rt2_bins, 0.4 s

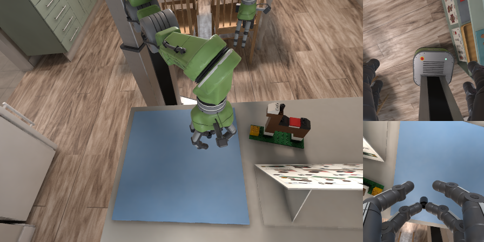R 436 -502 1088, 0 0 -100, -80 -59 0, 27, tips 18 -21 147, 18 21 147, -18 10 144, -18 -10 144. L 370 117 987, 0 0 -100, 0 -100 0, 126, tips 18 74 147, 18 -74 147, -18 -74 147, -18 74 147. Base. Camera 526 -744 1565, -33 46 -83, 90 42 -13

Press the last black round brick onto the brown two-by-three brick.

0 187 174 133 128 129 150 201 128 128 128 128 128 128 128 128 128 128 128 128 128 128 128 128 128 128 0 128 128 128 128 128 128 128 128 128 128 128 128 128 128 128
